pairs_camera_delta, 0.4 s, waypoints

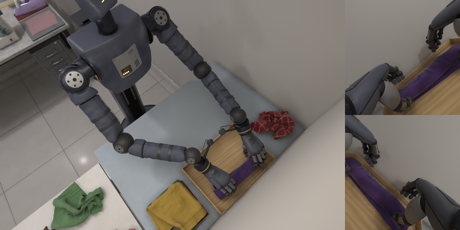R 245 311 920, 41 63 66, 70 25 -67, 51, tips 15 14 125, 21 79 125, 4 79 126, -13 80 121, -28 82 110. L 373 212 962, 24 76 60, -38 -50 78, 51, tips 15 -14 124, 21 -79 125, 4 -79 126, -13 -80 122, -28 -82 109. Base. Camera 1835, -8 -48 -88

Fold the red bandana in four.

R: position x=-32 y=-46 z=-11 rotation rx=+2.8 ry=-3.1 rz=+1.1 grip=-1 thumb thumb_x=+0 thumb_y=+0 thumb_z=+0 index index_x=+0 index_y=+0 index_z=+0 middle middle_x=+0 middle_y=+0 middle_z=+0 ring ring_x=+0 ring_y=+0 ring_z=+0 little little_x=+0 little_y=+0 little_z=+0 | L: position x=-32 y=-47 z=-12 rotation rx=+3.7 ry=-1.7 rz=+0.8 grip=+1 thumb thumb_x=+0 thumb_y=+0 thumb_z=+0 index index_x=+0 index_y=+0 index_z=+0 middle middle_x=+0 middle_y=+0 middle_z=+0 ring ring_x=+0 ring_y=+0 ring_z=+0 little little_x=+0 little_y=+0 little_z=+0 | base forward=+0 left=+0 turn_left=+0.0
